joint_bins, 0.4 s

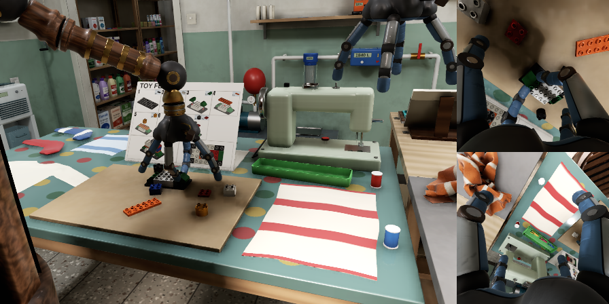R joints -40 47 84 97 -47 -99 -141, 648 -363 1102, 0 0 -100, 0 100 0, 195, tips 0 -110 179, 109 0 179, 0 109 179, -109 0 179. L joints 44 40 -107 70 44 -64 58, 576 169 809, -3 -1 -100, -97 -22 3, 25, tips 0 23 177, 116 0 177, 0 -21 176, -128 0 172. Torso joints 676. Camera -168 -441 1225, 81 48 -35, 49 -87 -5

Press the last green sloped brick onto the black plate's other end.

128 128 128 128 128 128 128 255 128 128 128 128 128 128 128 128 128 128 128 128 126 126 129 123 128 131 126 14 128 128 128 128 128 128 128 128 128 128 128 128 128
